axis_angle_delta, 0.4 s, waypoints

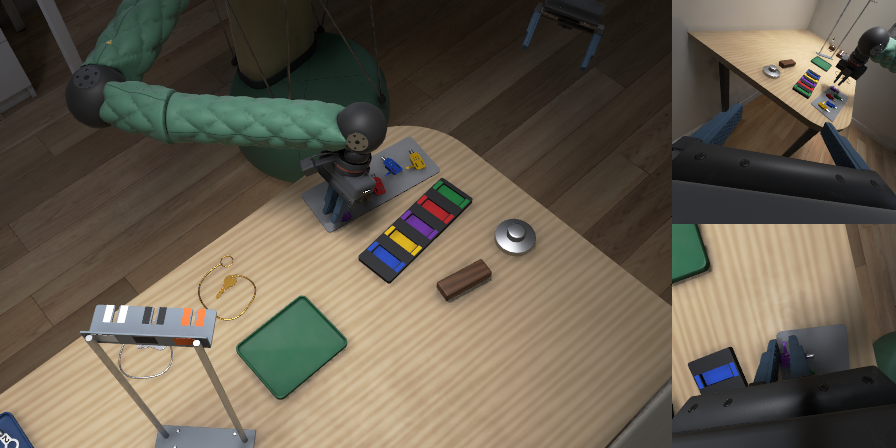R 706 -557 792, -6 -34 -94, -99 14 1, 15. L 816 -31 896, 29 -88 -38, -92 -37 15, 110. Camera 1289 -1071 1963, -40 36 -84, 71 70 -4

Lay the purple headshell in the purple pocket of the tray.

right position: 0.2 0.2 -1.6; rotation: 0.11 0.11 -0.99 0.5
left position: -0.1 0.0 0.0; rotation: -0.72 -0.69 -0.08 0.1
